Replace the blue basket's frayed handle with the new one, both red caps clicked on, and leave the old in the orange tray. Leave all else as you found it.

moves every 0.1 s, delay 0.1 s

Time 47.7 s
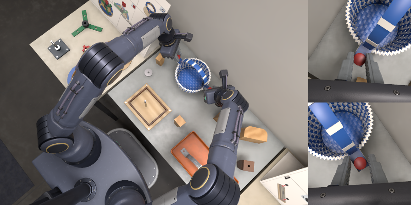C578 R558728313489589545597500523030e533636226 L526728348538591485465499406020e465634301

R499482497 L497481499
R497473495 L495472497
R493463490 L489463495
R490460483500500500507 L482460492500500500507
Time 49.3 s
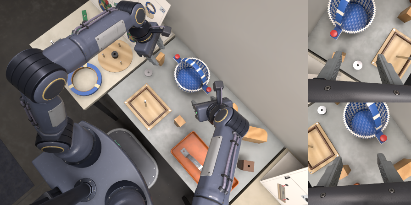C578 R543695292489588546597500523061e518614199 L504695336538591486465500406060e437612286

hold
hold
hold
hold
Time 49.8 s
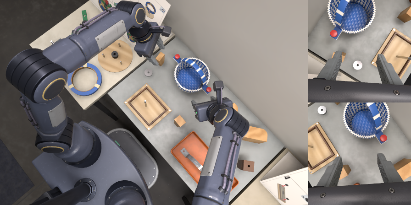C578 R543695292489588546597500523061e518614199 L504695336538591486465500406060e437612286

done
